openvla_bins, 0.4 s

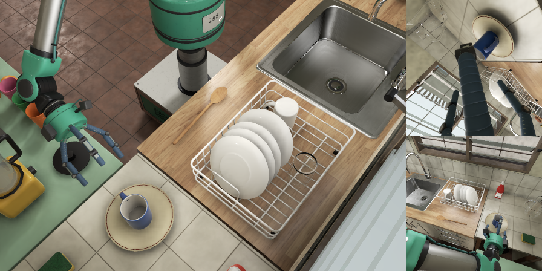R -272 93 992, 64 77 -3, -23 23 94, 128. Camera 1075, -3 -51 -86

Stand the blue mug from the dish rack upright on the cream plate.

done
